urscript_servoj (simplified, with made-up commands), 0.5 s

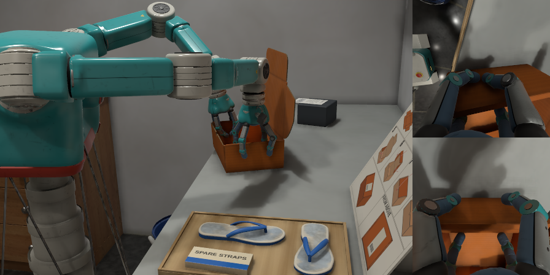R joints 93 16 -79 54 91 -84 -80, 552 -17 57, -1 -2 -100, -72 69 0, 81, tips 0 -47 123, 46 0 124, 0 47 123, -48 0 123. L joints 101 53 -108 103 84 -55 -61, 518 206 42, 23 1 -97, 67 72 17, 9, tips 0 11 122, 12 0 122, 0 -12 123, -13 0 122. Torso joints 310. Base. Camera 310 -1129 447, 10 95 -30, 99 -12 -4
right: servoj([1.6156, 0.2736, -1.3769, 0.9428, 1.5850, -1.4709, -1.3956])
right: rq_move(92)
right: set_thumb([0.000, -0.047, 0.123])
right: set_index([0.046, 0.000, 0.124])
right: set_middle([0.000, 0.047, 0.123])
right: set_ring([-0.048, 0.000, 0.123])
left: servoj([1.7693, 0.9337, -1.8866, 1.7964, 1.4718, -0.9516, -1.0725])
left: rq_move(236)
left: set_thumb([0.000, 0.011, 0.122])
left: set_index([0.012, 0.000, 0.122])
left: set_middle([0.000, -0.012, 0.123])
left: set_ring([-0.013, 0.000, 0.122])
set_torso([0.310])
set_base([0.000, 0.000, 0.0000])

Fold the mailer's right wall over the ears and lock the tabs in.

right: servoj([1.6065, 0.2838, -1.3790, 0.9517, 1.5796, -1.4652, -1.3984])
right: rq_move(122)
right: set_thumb([0.000, -0.037, 0.123])
right: set_index([0.037, 0.000, 0.123])
right: set_middle([0.000, 0.043, 0.123])
right: set_ring([-0.043, 0.000, 0.123])
left: servoj([1.7648, 0.9276, -1.8889, 1.7899, 1.4738, -0.9523, -1.0749])
left: rq_move(255)
left: set_thumb([0.000, -0.012, 0.106])
left: set_index([-0.019, 0.000, 0.098])
left: set_middle([0.000, 0.022, 0.095])
left: set_ring([0.022, 0.000, 0.091])
set_base([0.000, 0.000, 0.0001])
